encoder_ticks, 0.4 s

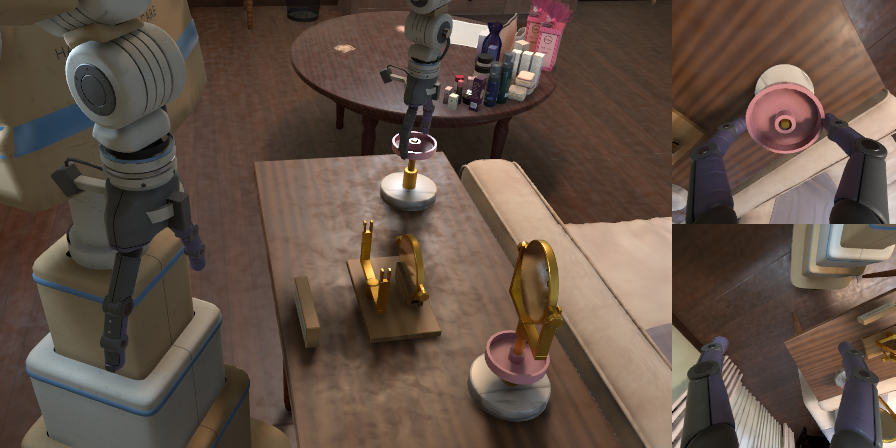R joints 135 45 -122 130 -72 24 80, 305 -298 337, 0 0 -100, 0 100 0, 126, tips 0 -74 146, 0 74 147. L joints 90 58 -117 79 -63 5 13, 382 491 130, 1 0 -100, 15 99 0, 83, tips 0 52 146, 0 -48 147. Torso joints 603. Base. Camera 610 -703 791, -25 77 -59, 94 34 5
3581,2563,664,3527,1227,2321,2958,126,0,-74,146,0,74,147,3075,2710,714,2942,1333,2102,2194,83,0,52,146,0,-48,147,603,0,0,2048

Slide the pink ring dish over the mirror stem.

3581,2563,664,3527,1227,2321,2958,126,0,-74,146,0,74,147,3049,2703,713,2927,1357,2100,2190,69,0,32,145,0,-21,144,603,0,0,2048
